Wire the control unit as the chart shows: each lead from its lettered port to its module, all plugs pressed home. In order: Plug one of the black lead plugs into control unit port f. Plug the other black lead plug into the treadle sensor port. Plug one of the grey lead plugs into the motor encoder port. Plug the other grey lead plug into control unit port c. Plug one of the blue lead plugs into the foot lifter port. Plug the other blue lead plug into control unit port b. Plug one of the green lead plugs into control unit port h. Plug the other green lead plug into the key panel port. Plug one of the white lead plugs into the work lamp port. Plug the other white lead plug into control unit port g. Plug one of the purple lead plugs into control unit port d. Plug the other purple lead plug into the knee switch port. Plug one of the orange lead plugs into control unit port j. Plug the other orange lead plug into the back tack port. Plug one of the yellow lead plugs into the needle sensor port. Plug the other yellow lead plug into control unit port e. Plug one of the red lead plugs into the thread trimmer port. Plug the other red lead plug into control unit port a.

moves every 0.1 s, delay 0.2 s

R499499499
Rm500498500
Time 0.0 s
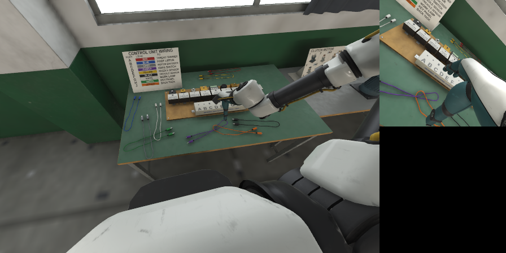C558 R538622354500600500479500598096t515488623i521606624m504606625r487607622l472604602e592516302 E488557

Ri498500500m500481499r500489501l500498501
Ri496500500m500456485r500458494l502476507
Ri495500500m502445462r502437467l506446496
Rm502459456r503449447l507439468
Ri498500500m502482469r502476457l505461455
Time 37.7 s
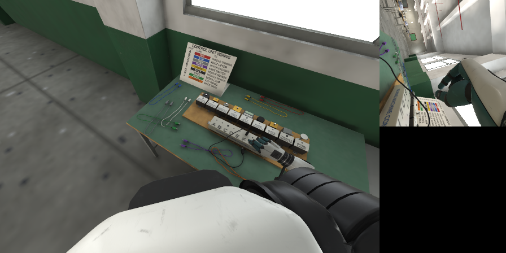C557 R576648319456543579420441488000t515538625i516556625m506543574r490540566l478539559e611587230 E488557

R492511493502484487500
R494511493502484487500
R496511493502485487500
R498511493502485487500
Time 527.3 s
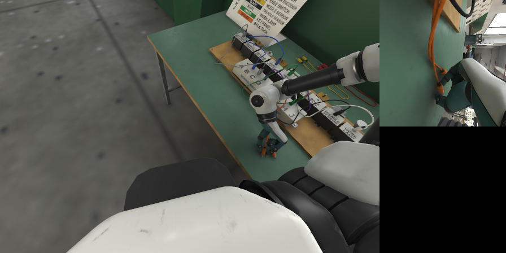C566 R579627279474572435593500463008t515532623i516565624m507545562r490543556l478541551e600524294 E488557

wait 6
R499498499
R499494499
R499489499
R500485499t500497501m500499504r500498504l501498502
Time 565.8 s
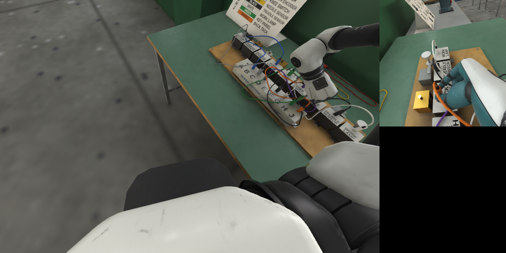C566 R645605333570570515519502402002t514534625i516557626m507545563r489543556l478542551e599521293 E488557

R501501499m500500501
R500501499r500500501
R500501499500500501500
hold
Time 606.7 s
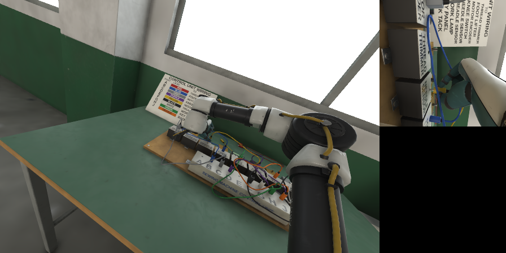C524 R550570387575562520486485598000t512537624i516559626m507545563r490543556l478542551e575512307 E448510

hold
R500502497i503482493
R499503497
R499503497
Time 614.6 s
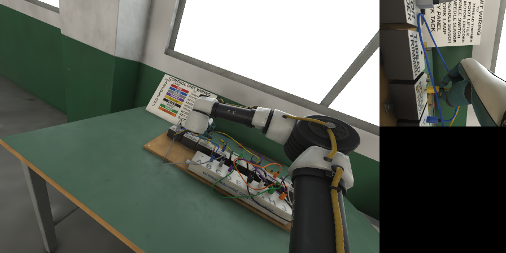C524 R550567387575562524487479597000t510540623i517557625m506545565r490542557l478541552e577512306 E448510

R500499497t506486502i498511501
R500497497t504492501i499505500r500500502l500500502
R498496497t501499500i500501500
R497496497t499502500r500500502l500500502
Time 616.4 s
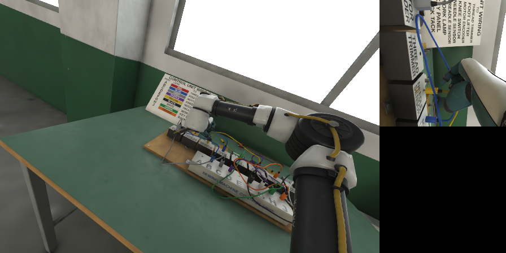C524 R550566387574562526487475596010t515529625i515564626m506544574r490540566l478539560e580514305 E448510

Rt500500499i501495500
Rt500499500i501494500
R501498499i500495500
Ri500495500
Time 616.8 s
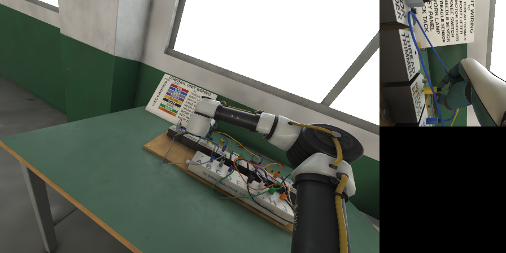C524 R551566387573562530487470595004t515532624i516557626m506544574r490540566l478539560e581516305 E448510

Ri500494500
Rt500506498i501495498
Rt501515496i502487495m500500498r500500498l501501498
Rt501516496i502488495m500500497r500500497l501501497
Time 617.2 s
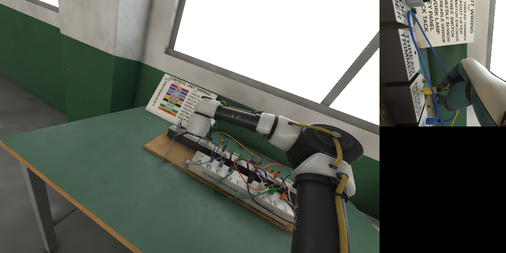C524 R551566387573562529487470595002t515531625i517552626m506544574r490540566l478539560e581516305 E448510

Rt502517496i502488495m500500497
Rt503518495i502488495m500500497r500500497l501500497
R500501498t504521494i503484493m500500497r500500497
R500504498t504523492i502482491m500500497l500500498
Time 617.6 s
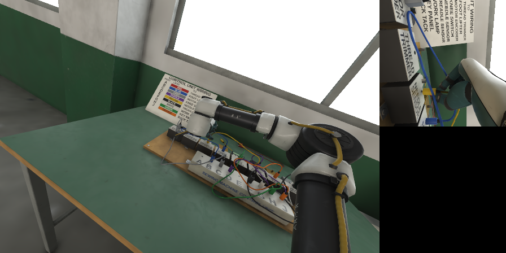C524 R551566387573562529487470595000t513535624i518547624m506544570r490540563l479540557e581516305 E448510

R499508497t504524491i500480490m500500497r500500497l500500498
R499509497m500500497l500500498
R499510497i504478489m500500497r500501497l500501498
R500511498m500500497l500501498
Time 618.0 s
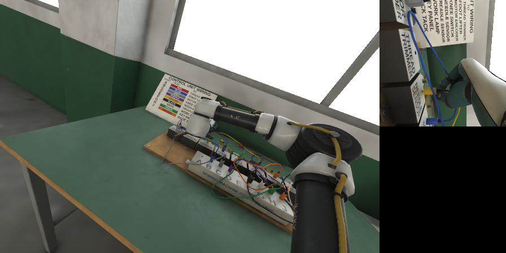C524 R551567387573562530487469594000t511540623i517549625m506544567r490540560l479540554e581516306 E448510

R500512499
R500513499t507519493m500501498r500501498l500501498
R500513499
hold
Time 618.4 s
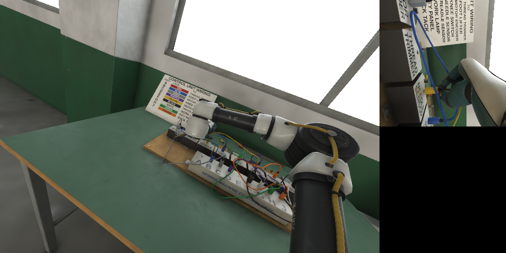C524 R551568388573561530487469594000t510542623i517551625m506544563r490541557l478541552e580516307 E448510

R500511498r499502499
R500512498
R500513498
hold
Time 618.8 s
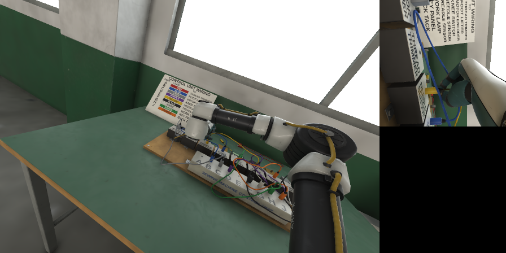C524 R551569388573561531487468594000t509543623i517551626m506545563r490543556l478541551e580517308 E448510

R500514498
hold
hold
hold
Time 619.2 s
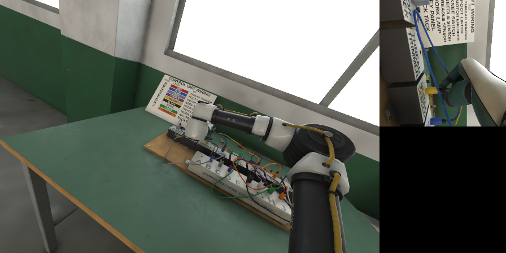C524 R551569389573561531487468594000t509544622i516552626m506545563r490543556l478541551e580518308 E448510

R498511498
hold
hold
R499505498t509515494
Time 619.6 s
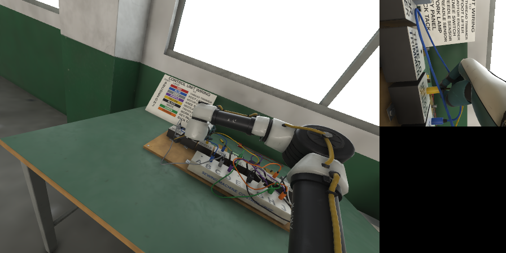C524 R551570389573561531487468594000t508545622i516552626m506545563r490543556l478541551e580518308 E448510

R499500498t508508497i503484493m500500502r500499502l500499501
R499499498t507494501i500502499m500499506r500498506l501499503
R498498498t506485502i498515501m500497509r500499506l501498507
Rt506484502i498519501m500499508r500498508l501499505
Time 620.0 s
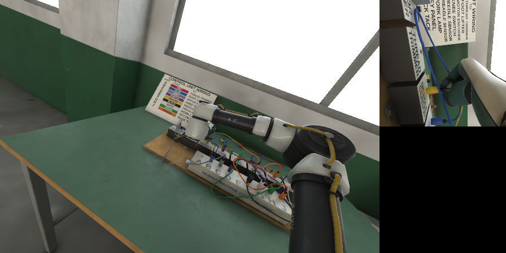C524 R551569388573562530487469594000t509543622i517551625m506545564r490543557l478541551e581517307 E448510

R499497497t507484502i498514500
R497494496t508488501i500504499l500500502
R494490495t502496500m500501502
R492487495t499502500i500499500l500500502
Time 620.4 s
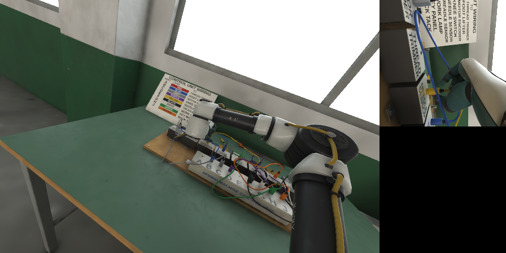C524 R551569387572562529487470595014t515526624i515568626m506543573r490540565l479539557e581516306 E448510

R492488495
R495491497t499508499i501495499m500500499r500500499
Rt500512497i501489497m500500497r500500497l501500498
Rt499500500i499500500m499500500r500500501l501500501
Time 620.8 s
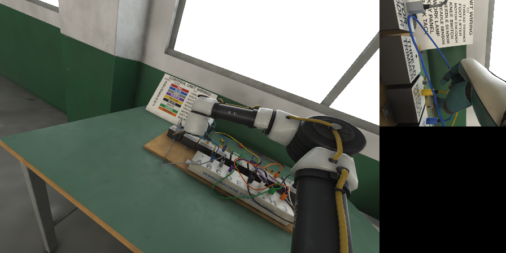C524 R548565386573562530487470595014t516526624i515567625m507544574r490540566l478539559e577510304 E448510

Ri499504501m500500501r500500501
Rm500500502
hold
hold
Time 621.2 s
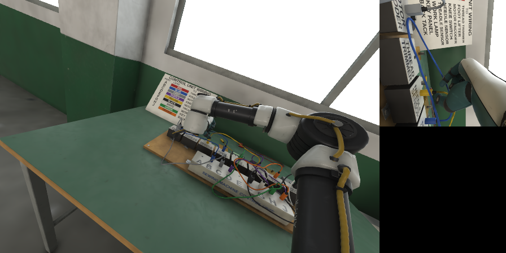C524 R548565386573562529487470595011t515529624i515565625m506544574r490540566l479539560e576510304 E448510

R496489496500501501500t500506500i500496500
R492480494500504503500
R491476493500508507500i500496500
R493480494500511510500t500504500i500496500
R496485497501512512500t500504500i500496500
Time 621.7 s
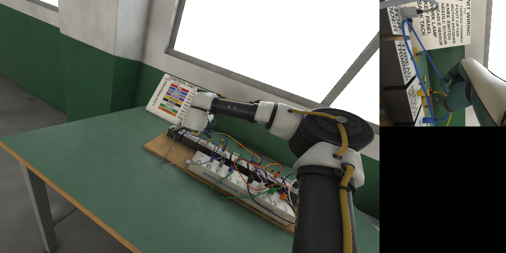C524 R546560385572564527492470595006t515532624i515562625m506544574r490540566l479539560e571504302 E448510

R498488498501513514500i500495500
R499491498502514515500i500498499
R500492499502514514500t501507498i501492498m500500498r500500499l500500498
R500494499502514514500t500502499i500498499m500499500r501500500l500500499
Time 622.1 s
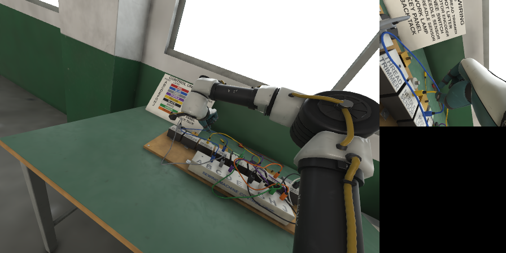C524 R544555383563576516514469594000t515536624i516558625m506544574r490540566l479539560e567500300 E448510

R500494500502515514500t501507498i501493498m500500498r500500498l500500499
R501495500502515514500t501510496i502490496m500500497r500500497l500500497
R501495500502514514500t501512495i502488495m500500497l501500497
R501496500502514515500t501508497i501492497m500500497r500500497
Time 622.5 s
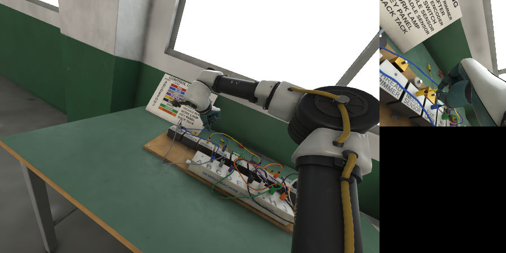C524 R543554383549587507538471588000t515541623i517553624m506544573r490540565l479539559e564500301 E448510

R501496501502514514500t500498501i500501501m500500497r500500497l501501498
R500496501502514514500i500502501m500500497l500500498
R500496501502514514500t500495501i499505501m500500505r500500505l500499504
R501496501502515514500t500497501i499503501r500501504l500499505
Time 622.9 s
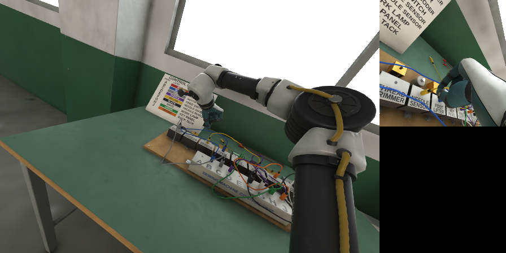C524 R543553384532595502559479577000t515540623i517553624m507544569r490540561l479540555e563501302 E448510

R501496501502515513500t500498501r500501504
R500496501502515513500t500500501r500500502
R500496501501514513500r500500501
R500496501501514514500t500501500
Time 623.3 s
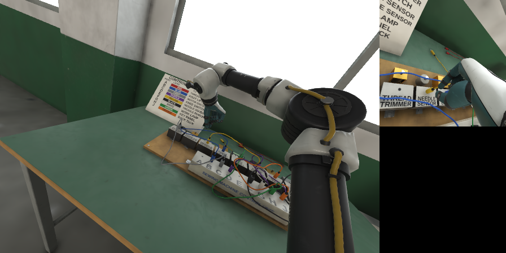C524 R542552385513599500577490563000t515537624i516556626m507544574r490540565l479539559e563502303 E448510

R500496501502515514500
R499496501502515513500
R498495501501515513500
R497494502501515513500
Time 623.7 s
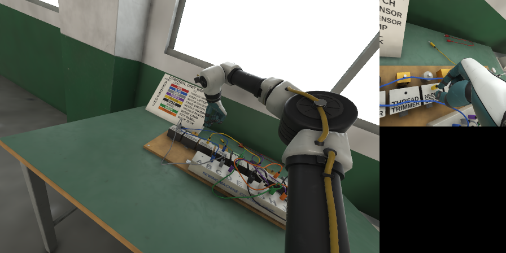C524 R541552386494600501589505545000t515538625i516556626m507544574r490540566l479539560e563504305 E448510

R497494501502515513500
R496494501502515513500
R495493501501515514500
R493493501501515514500
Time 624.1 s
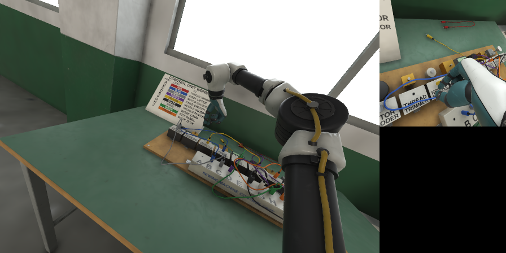C524 R539550387477597507594520526000t515538625i516556626m507544574r490540566l479539560e563505306 E448510

R490492500501514514500
R486491499501514514500
R483490498501514514500
R478489497500514514500
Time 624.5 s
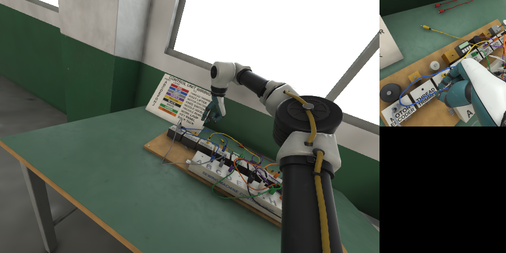C524 R535547389461591514592539507000t515538625i516556626m507544574r490540566l479539560e563506307 E448510

R473489496500514514500
R467489495500514515500
R463489494501513515500
R458490494500513516500
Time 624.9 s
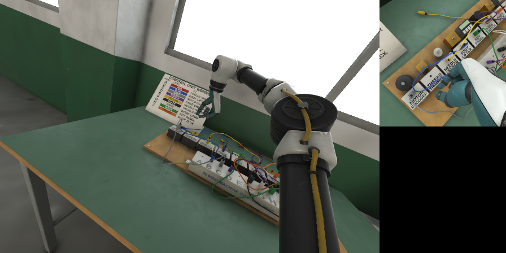C524 R525544389448582524583555490000t515538625i516556626m507544574r490540566l479539560e560506307 E448510

R456491494500513516500
R459493497500513515500
R463493501501513515500
R471493506501513515500
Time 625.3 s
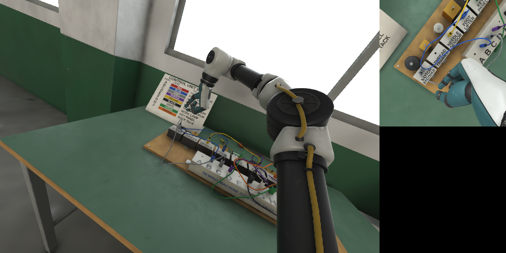C524 R507540388437570535566571476000t515538625i516556626m507544574r490540566l479539560e556504307 E448510

R476492509501514515500
R482491513501514515500
R486491515502514514500
R490490517502514514500
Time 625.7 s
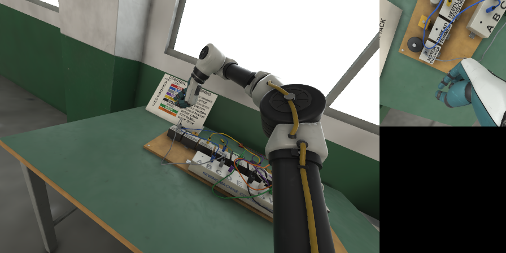C524 R496537392433556549544583466000t515538625i516556626m507544574r490540566l479539560e552504308 E448510

R493491517502514514500
R496491516502512512500
R498491513501510510500
R499492510501508508500
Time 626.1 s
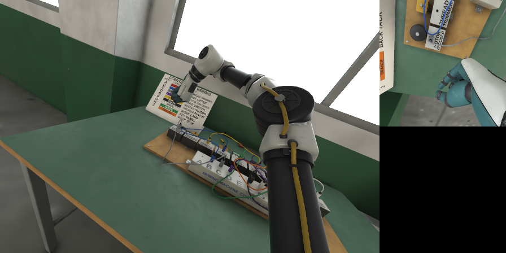C524 R492534400435542563520590461000t515538625i516556626m507544574r490540566l479539560e552506310 E448510

R500494507501506506500
R501496503
R501497500
hold
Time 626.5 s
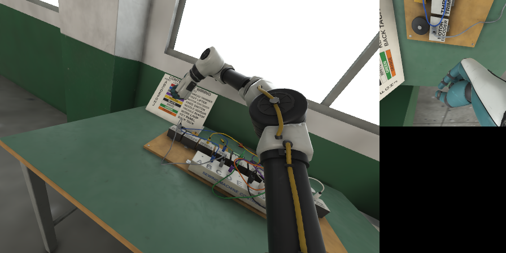C524 R492531405438535570507592461000t515538625i516556626m507544574r490540566l479539560e551508311 E448510

hold
hold
hold
R500498497
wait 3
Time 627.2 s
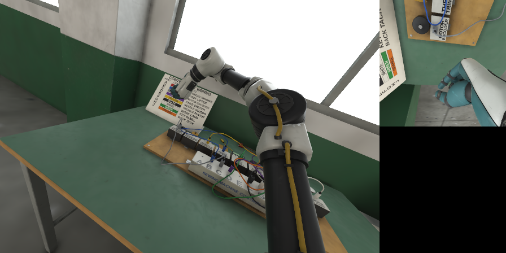C524 R492531405438535570507592461000t515538625i516556626m507544574r490540566l479539560e551508310 E448510

B500499496
B501498486
B502496470
B503493454
B504491441
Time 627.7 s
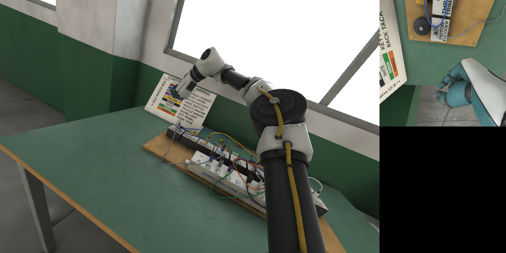C524 R492531405438535570507592461000t515538625i516556626m507544574r490540566l479539560e553508311 E448510

B505490433
B505489427
B505489426
R500497497 B504489427
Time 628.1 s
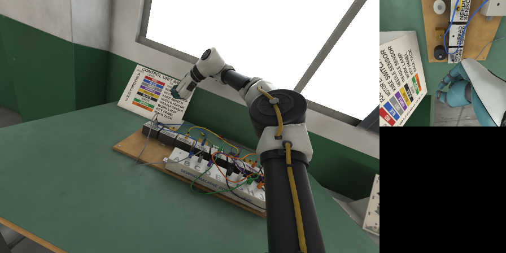C524 R492531405438535570507592461000t515538625i516556626m507544574r490540566l479539560e555508311 E448510

B504490434
B503492445
B503494458
B502496474
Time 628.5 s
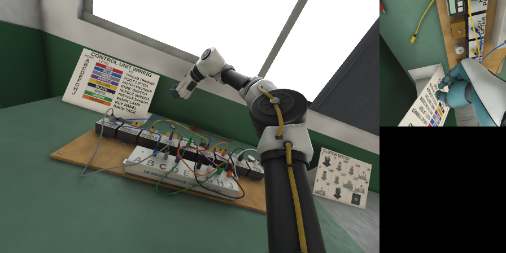C524 R492531405438535570507592461000t515538625i516556626m507544574r490540566l479539560e551507310 E448510

hold
hold
hold
hold
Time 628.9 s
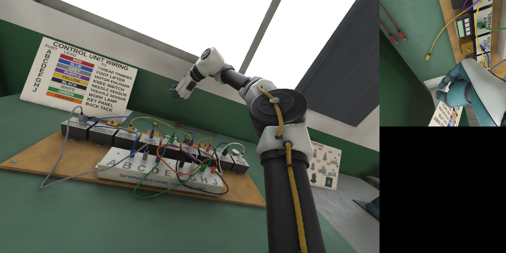C524 R491531405438535570507592461000t515538625i516556626m507544574r490540566l479539560e551507310 E448510

hold
hold
hold
R499506500498502502500
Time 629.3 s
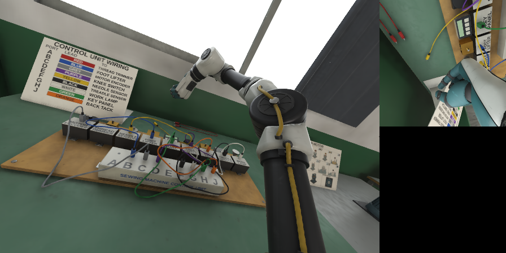C524 R492531405438535570507592461000t515538625i516556626m507544574r490540566l479539560e551508310 E448510

R498514503495504504500
R498523505493507507500
R498527507491509509500
R498530506490511509500
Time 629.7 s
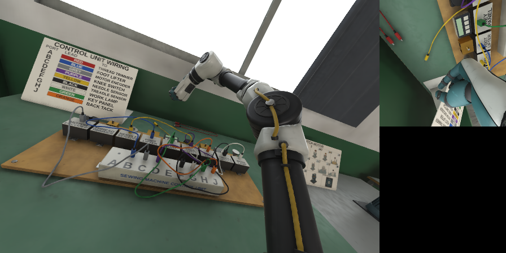C524 R491536406440536571501590455000t515538625i516556626m507544574r490540566l479539560e551510312 E448510

R497529507489511509500
R495528506488512510500
R495525506488512510500
R494521505489512509500
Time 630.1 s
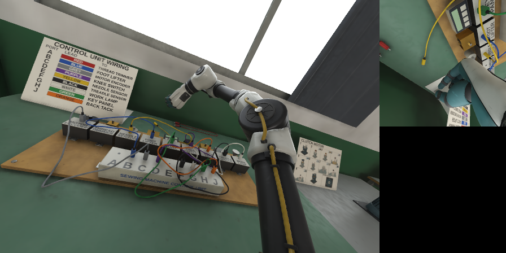C524 R490549410446540574481580444000t515538625i516556626m507544574r490540566l479539560e550516316 E448510

R493518504489511509500
R491516504488511509500
R490515504488511510500
R490513504488512510500
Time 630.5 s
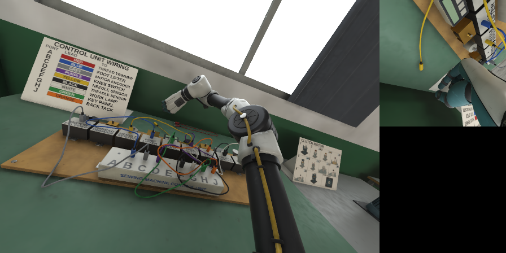C524 R487558413453546576462567436000t515538625i516556626m507544574r490540566l479539560e547522319 E448510

R492512504489512510500
R492511504489512510500
R493512504489511510500
R493512504489511510500
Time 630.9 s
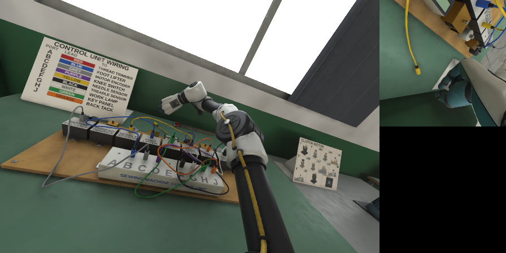C524 R484564416459552575443549435000t515538625i516556626m507544574r490540566l479539560e542528322 E448510

R494512504489511510500
R495512504489511511500
R496513503489511511500
R496513502489511511500
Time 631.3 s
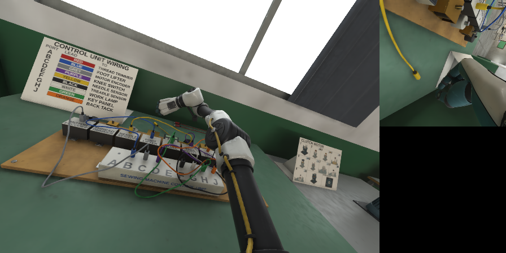C524 R481570419463558572427529438000t515538625i516556626m507544574r490540566l479539560e538537324 E448510

R497513501490510510500
R497512500491508509500
R499512500492507508500e494528503
R499512499494505506500
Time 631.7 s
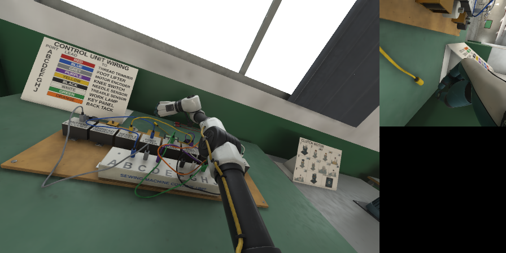C524 R480576421464564568416509446000t515538625i516556626m507544574r490540566l479539560e537544326 E448510

R500511497496504504500
R500505496
R501500495500501501500
hold
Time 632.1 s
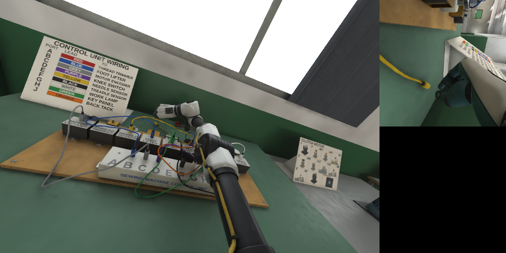C524 R479581421463566566413500451000t515538625i516556626m507544574r490540566l479539560e536548326 E448510

hold
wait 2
Rt500494500i499506500
Rt500490500i499510500
hold
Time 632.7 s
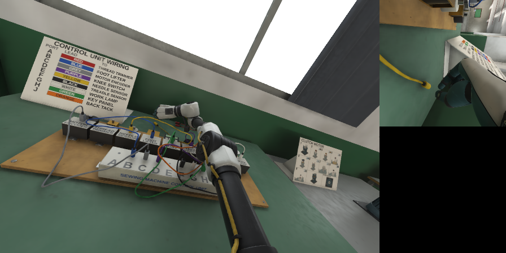C524 R480581421463566566413500451000t515538624i516556626m507544574r490540566l479539560e537546326 E448510

Rt500494500
hold
hold
R500499495
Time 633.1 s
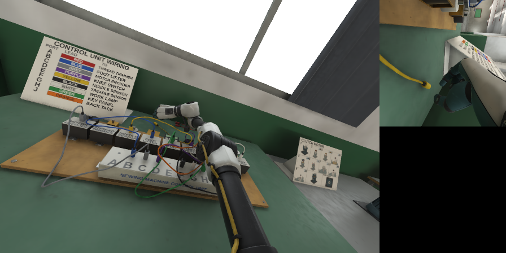C524 R480581421463565566413500451012t515528624i515566626m507544574r490540566l479539560e537546326 E448510

R500503495500501500500
R500507495
R500510495500501500500
R500512495500501500500
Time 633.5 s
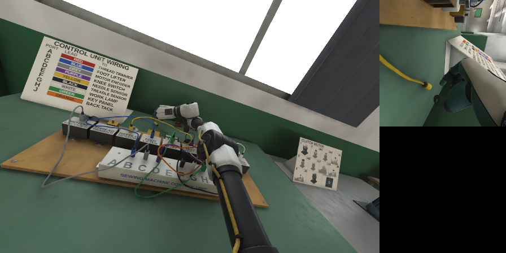C524 R479583421464566566412500452013t515527624i515566626m507544574r490540566l479539560e537545326 E448510

R500511496
R501508496
R501505497
R501504497
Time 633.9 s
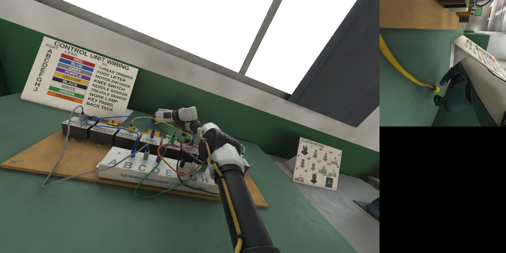C524 R479588421464566566412500453013t515527624i515566626m507544574r490540566l479539560e538544326 E448510

hold
R500499496
hold
hold
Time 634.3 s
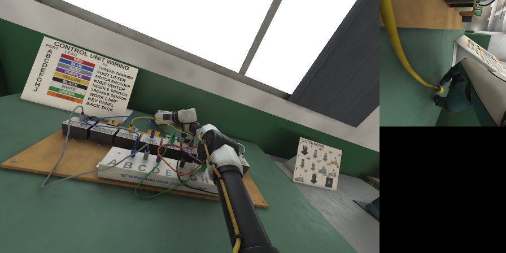C524 R479590421464566566412500453013t515527624i515566626m507544574r490540566l479539560e538545326 E448510

hold
hold
hold
R502497495
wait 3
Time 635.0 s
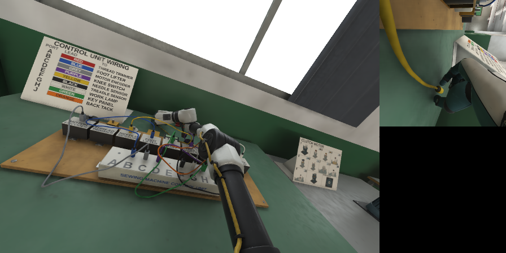C524 R479589420464566566412500453013t515527624i515566626m507544574r490540566l479539560e538543326 E448510

R500499497t500506500i500495500
R500500497
Rt500506500i500494500
Rt501505500i501493500
Rt500505500i501493500
